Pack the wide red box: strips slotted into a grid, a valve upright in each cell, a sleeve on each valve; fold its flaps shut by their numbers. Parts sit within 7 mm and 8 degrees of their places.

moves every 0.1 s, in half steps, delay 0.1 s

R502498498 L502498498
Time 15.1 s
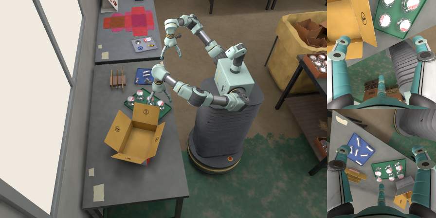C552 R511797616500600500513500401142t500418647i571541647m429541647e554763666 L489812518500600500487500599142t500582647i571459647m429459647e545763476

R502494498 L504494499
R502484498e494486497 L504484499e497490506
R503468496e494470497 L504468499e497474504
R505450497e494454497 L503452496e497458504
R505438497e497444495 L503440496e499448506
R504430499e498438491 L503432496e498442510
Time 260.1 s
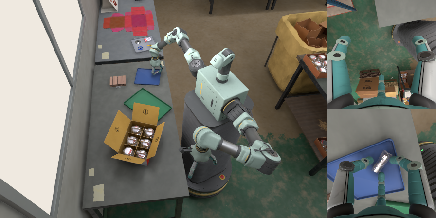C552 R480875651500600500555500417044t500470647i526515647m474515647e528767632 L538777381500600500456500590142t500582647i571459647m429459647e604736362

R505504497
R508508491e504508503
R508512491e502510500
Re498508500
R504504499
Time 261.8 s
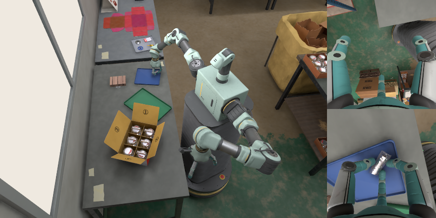C552 R481878651500600500555500417027t500475646i516512645m484512644e527769631 L538777381500600500456500590142t500582647i571459647m429459647e604736362

Rt500507497i497496498m503496498
Rt500508497i496495497m503495498
R502496498t500509497i495494497m505495498
R502490498t500508498i498496499m502496499
R502480498t500509497i498496499m503496499
R502466500t500506498i501498500m499498500
R502454500
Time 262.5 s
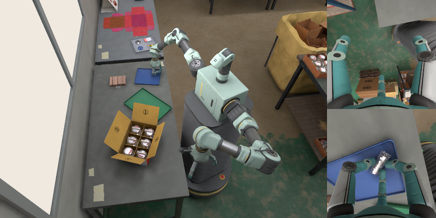C552 R481877650500600500556500417022t500476646i512510643m487511643e527768632 L538777381500600500456500590142t500582647i571459647m429459647e604736362

R502454500
R502464498t500508498i499496500m501496500
R502478498
hold
hold
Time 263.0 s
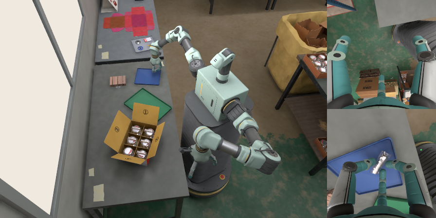C552 R481869650500600500556500417022t500476647i513511644m487511644e531765632 L538777381500600500456500590142t500582647i571459647m429459647e604736362

hold
hold
B500501500
B503509500
B508524500
B512538500
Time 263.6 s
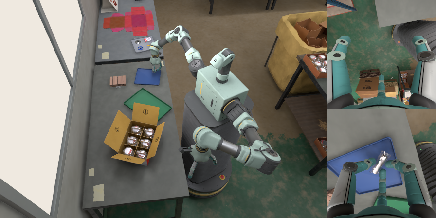C552 R481870650500600500556500417022t500476647i513511644m487511644e532765631 L538777380500600500456501590142t500582647i571459647m429459647e604736361

B514545501
B513542501
B510531501
B505514500
hold
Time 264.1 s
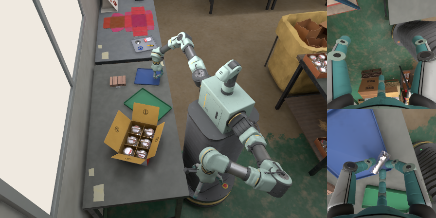C552 R484867626500600502556501417022t500476647i513511644m487511644e535764611 L543779355500600501455499589142t500582647i571459647m429459647e608736340

hold
hold
hold
hold
hold
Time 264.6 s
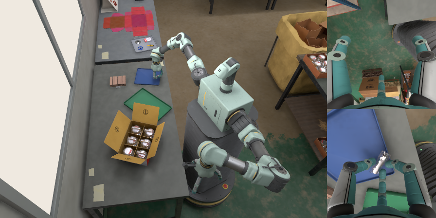C552 R483870630500600500556499417022t500476647i513511644m487511644e534765611 L541776361500600499456501590142t500582647i571459647m429459647e607736340

hold
hold
hold
hold
hold
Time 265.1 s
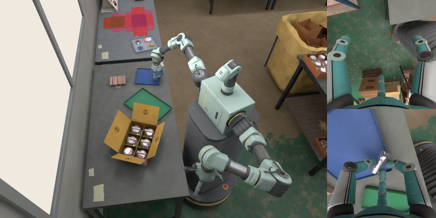C552 R484869628500600500556500417022t500476647i513511644m487511644e534765610 L542777358500600500456500590142t500582647i571459647m429459647e607736340

hold
R503484496
R503470496500496500500
R503446496500492500500
R501424494500488500500
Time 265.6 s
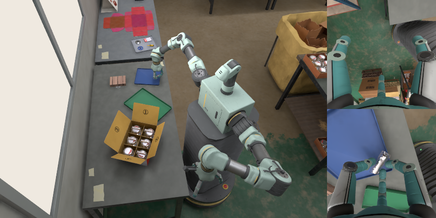C552 R483867628500600500556500417022t500476647i513511644m487511644e535764610 L542777358500600500456500590142t500582647i571459647m429459647e607736340

R499396485500480500500
R495378475500472500500
R492368460500464500500e537444497
R487370442500458500500t500508497i498495498m502495498e532446494
R482380425500456500500t500509496i497495497m503495497e520452492
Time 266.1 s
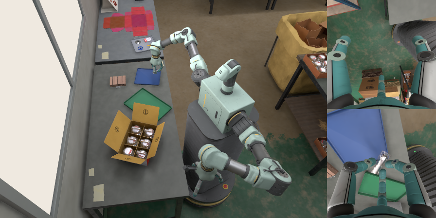C552 R482847624500600500568500427022t500476647i513511644m487511644e543754611 L542777358500600500456500590142t500582647i571459647m429459647e607736340

R478392412500454500500t500510496i495494497m504494497
R473410397498454500500
R470426384498454500500
R468446373498454500500
R466462369500454500500
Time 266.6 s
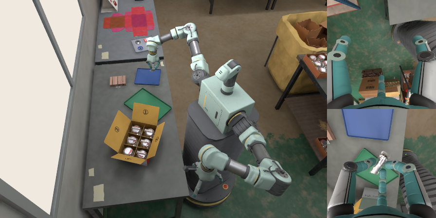C552 R477825606500600501588500453020t500477647i511511644m488511644e544744609 L542777358500600500456500590142t500582647i571459647m429459647e607736340

R467476367500454500500t500508497i499495499m501495499e440518494
R465486365500454500500t500507497i501496499m499496499
R466496363498454500500
R464502363498454500500
R464506363498454500500
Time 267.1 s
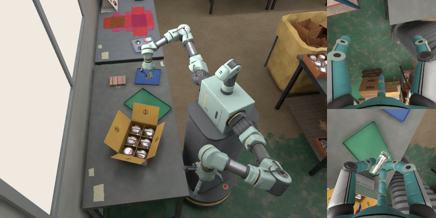C552 R470820577500600501599500486021t500476647i511511643m488511643e532747607 L542777358500600500456500590142t500582647i571459647m429459647e607735340

R464506363498456500500
R466506363500456500500
R465508365500456500500
R465508365498456500500e374654412
R466506363498456500500e381606399
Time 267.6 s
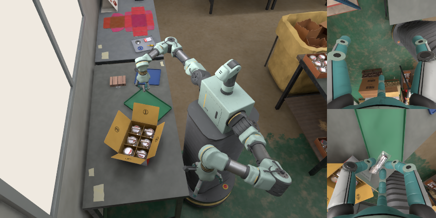C552 R462822548500600501598499520021t500477646i511511643m488511643e508770600 L542777358500600500456500590142t500582647i571459647m429459647e607736340

R466502361498454502500e390554395
R466502361500454502500e398518395
R466502361500454502500e406496394
R466504363500454500500e413486391
R463506364500454500500e421492385
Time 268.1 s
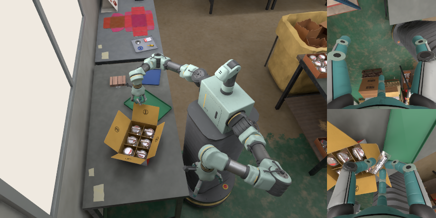C552 R454824519500600500586500550021t500477646i511511643m488511643e486784578 L542777358500600500456500590142t500582647i571459647m429459647e608736340

R463508364500454500500e429492382
R463510364500454502500e437492376
R465510365500454502500e445490373
R465514367498454502500
R465520367498454502500t500509497i499495499m502495499
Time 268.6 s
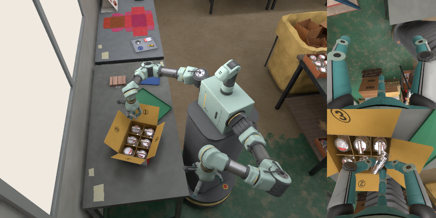C552 R446826490501600501564499577021t500477646i511511643m488511643e471781553 L542777358500600500456500590142t500582647i571459647m429459647e608736340

R466528369498456502500t500510496i498494498m503495498
R468538372500458502500i497494498m503494498
R468552380500462500500
R471564388500468500500
R476574414498476502500
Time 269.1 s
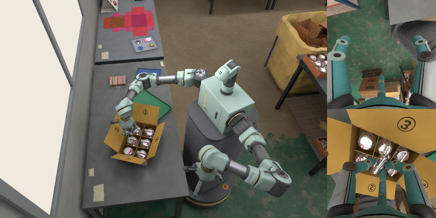C552 R439833461500600501537499593020t500477646i511511643m488511643e466782526 L542777358500600500456500590142t500582647i571459647m429459647e608736340

R485578440498486502500
R492566470498492502500
R498546487
R500524500t500507498i501496500m499496500
R502510502
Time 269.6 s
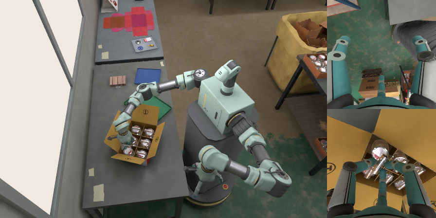C552 R435848448501600500526499597020t500477646i511511643m488511643e467789511 L542777358500600500456500590142t500582647i571459647m429459647e608736340

hold
Rt500507497
hold
hold
hold
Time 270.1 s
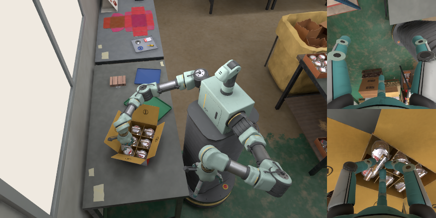C552 R435850448500600500526500597021t500477647i511511644m488511644e468790511 L542777358500600500456500590142t500582647i571459647m429459647e608736340

hold
R501496506
R500496508
hold
hold
hold
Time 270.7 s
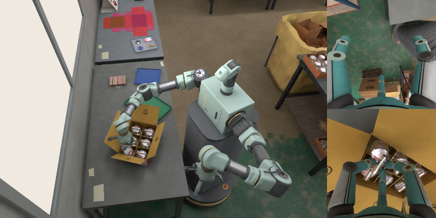C552 R435849449500600500526500597021t500477647i511511644m488511644e468790512 L542777358500600500456500590142t500582647i571459647m429459647e608736340

R504504503
R506514503
R507532503e508528491
R507544503e510536490
R506548503
R504544503
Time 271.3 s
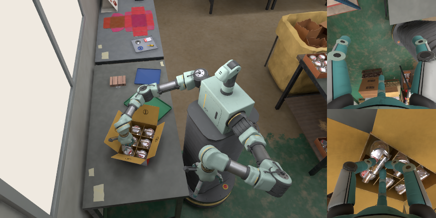C552 R436854449500600500526500597021t500477647i511511644m488511644e469793512 L542777358500600500456500590142t500582647i571459647m429459647e608736340

R502534502e504512491
R502524502e502504490
R502514502
hold
hold
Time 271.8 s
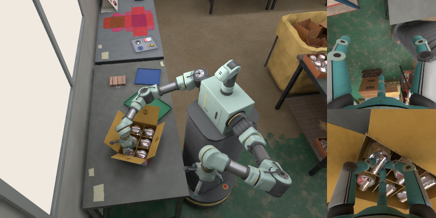C552 R436861449500600500526500597021t500477646i511511644m488511644e469797511 L542777358500600500456500590142t500582647i571459647m429459647e608736340

Rt500508496i499495498m502495498
Rt500509497i498494498m503494498
Rt500510496i497494497
Rt500509497i498495499m502495499
Rt500503498i504499501m496499501
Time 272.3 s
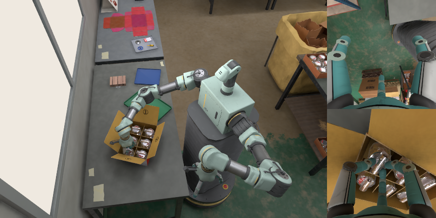C552 R436861449500600500526500597020t500477646i511511643m488511643e470797511 L542777358500600500456500590142t500582647i571459647m429459647e608736340

Rt500497500i511503503m489503503
R501500504t500495500i513504503m487504503
Ri513503503m488503503
Rt500497500m493502501
Rt500499500i503500500m498500500
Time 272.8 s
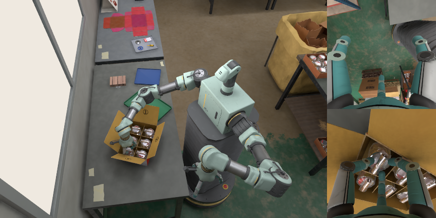C552 R436862449500600500526500597038t500472646i522514646m477514646e470797511 L542777358500600500456500590142t500582647i571459647m429459647e608736340

Ri501500500
hold
Rm501500500
R502492502
R502486502
R502472502
